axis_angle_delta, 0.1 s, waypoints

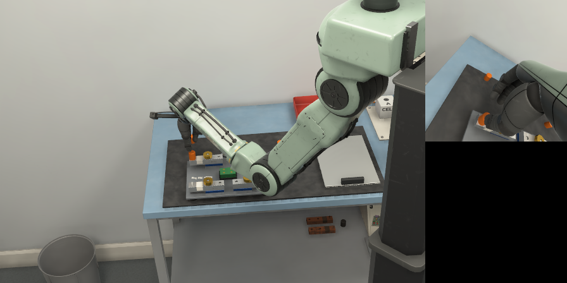R 722 -79 116, 3 1 -100, 60 -80 1, 31, tips 19 31 149, 31 81 150, 8 82 150, -13 48 80. Base. Camera -502 911 1222, 61 -54 -58, -70 -71 -8

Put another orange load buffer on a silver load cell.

position: 4.4 -4.0 0.1; rotation: -0.01 0.09 1.00 10.9; thumb: 0.0 0.0 0.0; index: 0.0 0.0 0.0; middle: 0.0 0.0 0.0; ring: 0.0 0.1 -0.1
base: 0.0 0.0 0.0
